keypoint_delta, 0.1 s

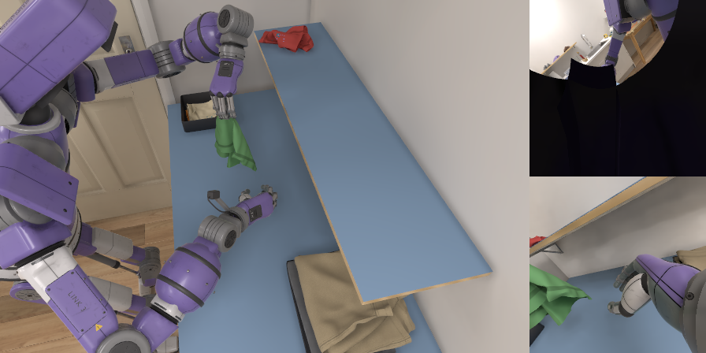R -47 755 588, -12 53 84, 99 -2 16, 30, tips 15 24 124, 21 70 126, 4 70 125, -13 71 122. L -124 578 711, -2 100 -9, 23 9 97, 0, tips 14 -40 124, 21 -52 126, 4 -50 125, -13 -47 122. Base. Camera 1700, -2 76 65, 100 3 0

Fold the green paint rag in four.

R494502518502502501510496503t500498500i500502500m500502500r500502500 L500500500t502481492i499511496m501505498r500500500 B500500500
